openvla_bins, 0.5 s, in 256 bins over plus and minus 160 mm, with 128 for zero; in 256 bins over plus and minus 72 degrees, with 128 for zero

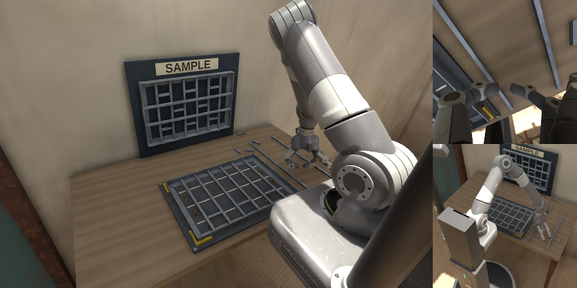R 377 103 1042, 5 85 52, 100 -3 -5, 18, tips 0 -22 158, 30 125 157, 0 20 160, -30 125 157. Base. Camera 680, 3 -85 -53

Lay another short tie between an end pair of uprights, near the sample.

212 101 177 129 102 115 31 128 128 128 128 128 128 128 128 128 128 128 128 128 128 128
